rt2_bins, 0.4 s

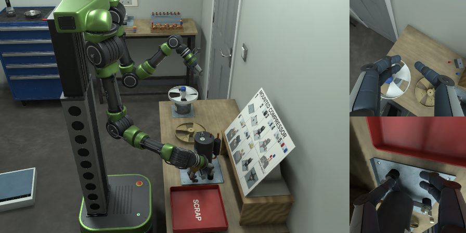R 499 -392 868, 22 25 -94, -94 -20 -27, 52, tips 0 -36 145, 12 33 147, -12 32 146. L 543 191 1119, 47 25 -85, 46 -89 0, 29, tips 0 23 146, 12 -22 146, -12 -22 147. Base. Camera 285 -1480 2017, 6 81 -59, 100 -7 1

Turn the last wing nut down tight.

0 134 144 128 128 128 128 161 128 129 128 128 128 128 128 128 128 128 128 128 128 128 128 196 128 128 128 128 128 128 128 128 128 128 128 128
